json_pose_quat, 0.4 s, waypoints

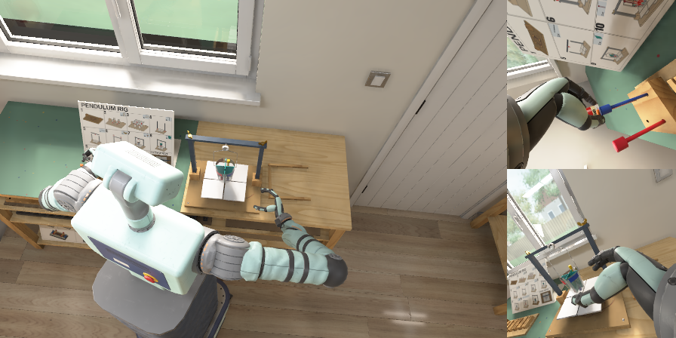R 380 -201 242, -1 97 -26, 99 4 10, 60, tips 13 3 105, 20 76 105, 5 75 105. L 258 569 130, -60 51 -61, -64 -77 -1, 13, tips 12 -21 105, 13 -58 105, 5 -37 62. Base. Camera -264 -364 1486, 51 16 -84, 41 -91 7
{"right": {"position": [0.380, -0.201, 0.242], "rotation": [0.410, -0.528, -0.591, -0.451], "gripper": 0.060, "thumb": [0.013, 0.003, 0.105], "index": [0.020, 0.076, 0.105], "middle": [0.005, 0.075, 0.105]}, "left": {"position": [0.258, 0.569, 0.130], "rotation": [0.153, -0.845, 0.304, 0.411], "gripper": 0.013, "thumb": [0.012, -0.021, 0.105], "index": [0.013, -0.058, 0.105], "middle": [0.005, -0.037, 0.062]}, "base": [0.000, 0.000, 0.000]}

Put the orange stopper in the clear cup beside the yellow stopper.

{"right": {"position": [0.379, -0.200, 0.242], "middle": [0.006, 0.075, 0.105]}, "left": {"position": [0.249, 0.578, 0.120], "rotation": [0.153, -0.846, 0.305, 0.410], "index": [0.012, -0.057, 0.105], "middle": [0.005, -0.036, 0.062]}}
